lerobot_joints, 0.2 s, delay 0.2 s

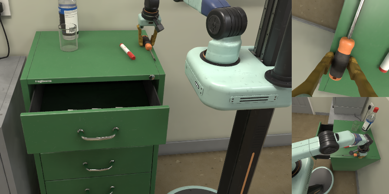R joints 72 72 41 -2 55 16, 198 -438 185, 3 -20 -98, 100 7 2, 31. Torso joints 714. Camera 434 808 702, -16 -83 -53, -99 16 5
{"j1.pos": 71.6, "j2.pos": 72.2, "j3.pos": 41.0, "j4.pos": -2.3, "j5.pos": 55.2, "j6.pos": 15.6, "grip.pos": 31, "t1.pos": 713.7}

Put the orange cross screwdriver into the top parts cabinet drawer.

{"j1.pos": 70.8, "j2.pos": 65.6, "j3.pos": 47.2, "j4.pos": -2.5, "j5.pos": 55.6, "j6.pos": 16.5, "grip.pos": 22, "t1.pos": 713.7}
